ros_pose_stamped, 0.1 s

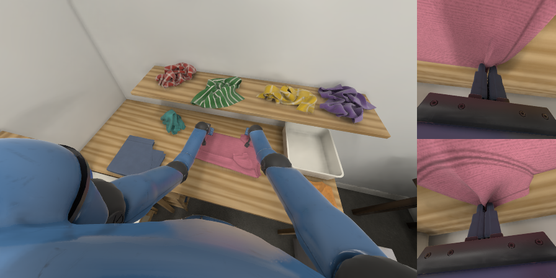R 765 -132 800, 56 -6 -83, 10 99 0, 5. L 716 166 800, 56 -6 -82, 11 99 0, 7. Base. Camera 98 18 1610, 56 14 -82, 24 -97 0
right_pose: {position: {x: 0.7646, y: -0.1316, z: 0.7999}, orientation: {x: 0.048, y: 0.955, z: -0.015, w: 0.293}}
right_gripper: {position: 0.0046}
left_pose: {position: {x: 0.7157, y: 0.1659, z: 0.7999}, orientation: {x: 0.051, y: 0.954, z: -0.016, w: 0.295}}
left_gripper: {position: 0.0071}
base: {forward: 0.0000, left: 0.0000, turn_left: 0.000}

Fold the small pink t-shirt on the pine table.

right_pose: {position: {x: 0.7636, y: -0.1321, z: 0.7964}, orientation: {x: 0.048, y: 0.955, z: -0.015, w: 0.293}}
right_gripper: {position: 0.0031}
left_pose: {position: {x: 0.7150, y: 0.1624, z: 0.7956}, orientation: {x: 0.051, y: 0.955, z: -0.017, w: 0.292}}
left_gripper: {position: 0.0033}
base: {forward: 0.0000, left: -0.0001, turn_left: 0.000}
